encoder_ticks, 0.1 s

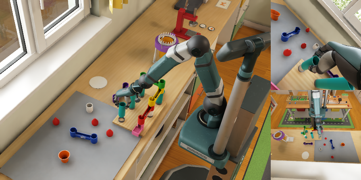R joints -16 17 131 -6 4, 506 147 149, 0 4 -100, 97 22 1, 31, tips 15 22 124, 21 68 125, 4 68 126. Torso joints 582. Base. Camera -255 1246 1573, 38 -61 -70, -82 -57 5
1865,2244,3542,1980,2093,31,15,22,124,21,68,125,4,68,126,582,0,0,2048

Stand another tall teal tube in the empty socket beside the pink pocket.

1863,2259,3541,1967,2072,16,16,37,121,21,59,123,4,62,124,582,0,0,2048
